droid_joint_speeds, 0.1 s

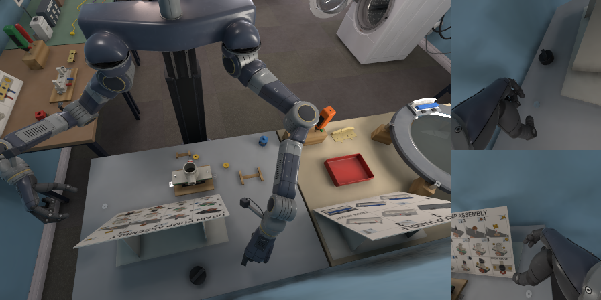R joints 95 51 -56 85 94 -84 2, 423 -426 200, 12 72 -68, 99 -17 0, 68, tips 15 5 125, 24 88 125, 6 88 125, -10 40 66, -22 39 59. L joints 28 77 -94 52 95 -44 -22, 665 134 71, -1 0 -100, -76 65 0, 27, tips 16 -16 108, 17 -73 108, 6 -44 74, -10 -40 66, -21 -39 60. Torso joints 584. Base. Camera 701 12 863, -49 13 -86, 21 98 3

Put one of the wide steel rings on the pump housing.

[0.00, 0.00, 0.00, 0.00, 0.00, 0.00, 0.00, 0.29, 0.000, 0.000, 0.000, 0.000, 0.000, 0.000, 0.000, 0.000, 0.000, 0.000, 0.000, 0.000, 0.000, 0.000, 0.000, -0.30, -0.15, 0.13, -0.49, 0.07, 0.04, -0.28, 0.75, -0.002, 0.012, 0.003, 0.003, 0.034, -0.005, -0.004, -0.002, -0.009, 0.000, 0.000, 0.000, 0.000, 0.000, 0.000, 0.000, 0.000, 0.000, 0.00]
